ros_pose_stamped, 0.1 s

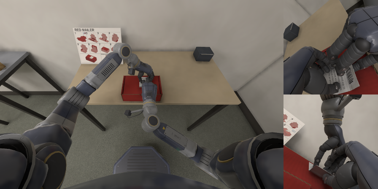R 483 -22 869, 82 0 -57, 57 1 82, 16, tips 15 30 124, 23 61 125, 6 61 124, -10 41 59, -22 40 54. L 531 -25 853, 1 1 -100, -18 98 1, 31, tips 15 -24 124, 21 -70 125, 4 -69 125, -13 -70 122, -28 -72 109. Base. Head 0 55. Camera 103 0 1320, 57 0 -82, 0 -100 0
right_pose: {position: {x: 0.4831, y: -0.0223, z: 0.8692}, orientation: {x: 0.625, y: 0.629, z: 0.326, w: 0.327}}
right_gripper: {position: 0.0163}
right_thumb: {thumb_x: 0.0152, thumb_y: 0.0299, thumb_z: 0.1243}
right_index: {index_x: 0.0230, index_y: 0.0611, index_z: 0.1249}
right_middle: {middle_x: 0.0057, middle_y: 0.0614, middle_z: 0.1245}
right_ring: {ring_x: -0.0099, ring_y: 0.0405, ring_z: 0.0594}
right_little: {little_x: -0.0218, little_y: 0.0399, little_z: 0.0542}
left_pose: {position: {x: 0.5314, y: -0.0246, z: 0.8534}, orientation: {x: -0.089, y: 0.996, z: 0.005, w: 0.004}}
left_gripper: {position: 0.0307}
left_thumb: {thumb_x: 0.0152, thumb_y: -0.0239, thumb_z: 0.1245}
left_index: {index_x: 0.0210, index_y: -0.0700, index_z: 0.1250}
left_middle: {middle_x: 0.0041, middle_y: -0.0694, middle_z: 0.1250}
left_ring: {ring_x: -0.0127, ring_y: -0.0700, ring_z: 0.1216}
left_little: {little_x: -0.0276, little_y: -0.0719, little_z: 0.1090}
base: {forward: 0.0000, left: 0.0000, turn_left: 0.000}
head: {pan: -0.002, tilt: 0.961}

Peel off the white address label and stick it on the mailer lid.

right_pose: {position: {x: 0.4840, y: -0.0223, z: 0.8687}, orientation: {x: 0.626, y: 0.629, z: 0.325, w: 0.327}}
right_gripper: {position: 0.0190}
right_thumb: {thumb_x: 0.0148, thumb_y: 0.0279, thumb_z: 0.1235}
right_index: {index_x: 0.0239, index_y: 0.0623, index_z: 0.1258}
right_middle: {middle_x: 0.0067, middle_y: 0.0621, middle_z: 0.1254}
right_ring: {ring_x: -0.0099, ring_y: 0.0415, ring_z: 0.0634}
right_little: {little_x: -0.0208, little_y: 0.0389, little_z: 0.0582}
left_pose: {position: {x: 0.5310, y: -0.0218, z: 0.8434}, orientation: {x: -0.088, y: 0.996, z: 0.014, w: 0.000}}
left_gripper: {position: 0.0294}
left_thumb: {thumb_x: 0.0154, thumb_y: -0.0240, thumb_z: 0.1245}
left_index: {index_x: 0.0210, index_y: -0.0685, index_z: 0.1252}
left_middle: {middle_x: 0.0042, middle_y: -0.0697, middle_z: 0.1257}
left_little: {little_x: -0.0275, little_y: -0.0718, little_z: 0.1090}
base: {forward: -0.0001, left: 0.0000, turn_left: 0.000}
